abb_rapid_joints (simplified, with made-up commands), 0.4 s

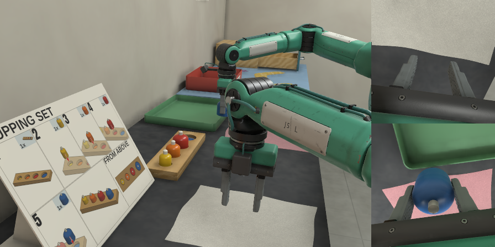R joints 103 52 -107 97 96 -82 43, 611 -320 88, 0 -1 -100, 0 -100 1, 57. L joints 90 80 -86 123 92 -93 -50, 448 399 110, 1 0 -100, -100 6 -1, 50. Torso joints 536. Base. Camera 386 1045 478, 25 -91 -32, -96 -28 3
T_ROB_R: MoveAbsJ [102.9,52.2,-107.5,96.9,96.3,-82.1,43.3], v10, fine, tool0;
T_ROB_R: g_MoveTo 57.0;
T_ROB_L: MoveAbsJ [90.4,79.6,-86.5,123.2,91.8,-92.7,-49.6], v10, fine, tool0;
T_ROB_L: g_MoveTo 50.1;
Set_torso [535.8];
Set_base [0.0,0.0,0.0];

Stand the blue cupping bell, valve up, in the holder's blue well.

T_ROB_R: MoveAbsJ [101.2,39.3,-106.3,89.2,98.1,-81.0,48.3], v300, fine, tool0;
T_ROB_R: g_MoveTo 52.1;
T_ROB_L: MoveAbsJ [90.4,79.7,-86.5,123.3,91.8,-92.6,-49.6], v10, fine, tool0;
